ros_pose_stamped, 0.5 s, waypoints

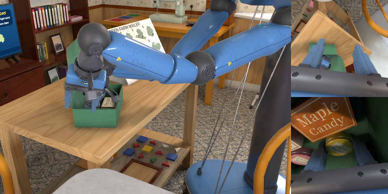R 721 -68 783, 31 -20 -93, 54 84 0, 55. L 760 251 982, 19 -40 -90, 96 -13 26, 61. Base. Camera 784 1004 1343, -24 -87 -42, -96 27 -1
right_pose: {position: {x: 0.7210, y: -0.0680, z: 0.7829}, orientation: {x: 0.279, y: 0.941, z: -0.055, w: 0.183}}
right_gripper: {position: 0.0549}
left_pose: {position: {x: 0.7601, y: 0.2507, z: 0.9819}, orientation: {x: 0.750, y: 0.621, z: -0.057, w: 0.221}}
left_gripper: {position: 0.0610}
base: {forward: 0.0000, left: 0.0000, turn_left: 0.000}

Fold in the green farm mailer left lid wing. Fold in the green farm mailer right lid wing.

right_pose: {position: {x: 0.7215, y: -0.0682, z: 0.7873}, orientation: {x: 0.278, y: 0.941, z: -0.054, w: 0.184}}
right_gripper: {position: 0.0619}
left_pose: {position: {x: 0.7602, y: 0.2506, z: 0.9821}, orientation: {x: 0.750, y: 0.621, z: -0.057, w: 0.221}}
base: {forward: 0.0001, left: 0.0000, turn_left: 0.000}
